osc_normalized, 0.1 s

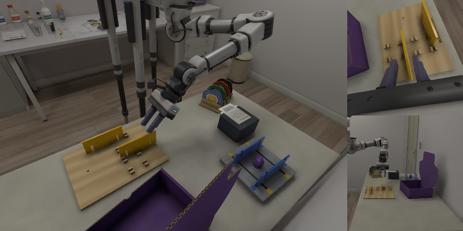R 509 -412 115, -12 -68 -72, -99 17 0, 32. Base. Camera 911 -687 587, -53 53 -66, 69 72 3

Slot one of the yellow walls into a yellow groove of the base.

[-0.013, -0.051, -0.072, 0.000, 0.000, 0.000, 0.58, 0.000, 0.000, 0.000]
